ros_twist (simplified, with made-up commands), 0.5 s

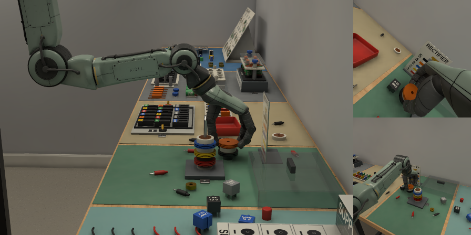R 575 -17 53, 0 0 -100, 100 0 0, 47, tips 19 24 148, 27 90 150, 5 90 150, -16 85 145. Camera 320 -1326 515, 8 95 -29, 100 -9 0

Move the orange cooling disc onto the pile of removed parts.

twist: {linear: {x: -0.001, y: 0.002, z: -0.003}, angular: {x: 0.00, y: 0.00, z: 0.00}}
gripper: {position: 0.052}
thumb: {thumb_x: 0.000, thumb_y: -0.034, thumb_z: 0.005}
index: {index_x: 0.000, index_y: 0.023, index_z: 0.002}
middle: {middle_x: 0.000, middle_y: 0.017, middle_z: 0.002}
ring: {ring_x: 0.000, ring_y: 0.006, ring_z: 0.000}
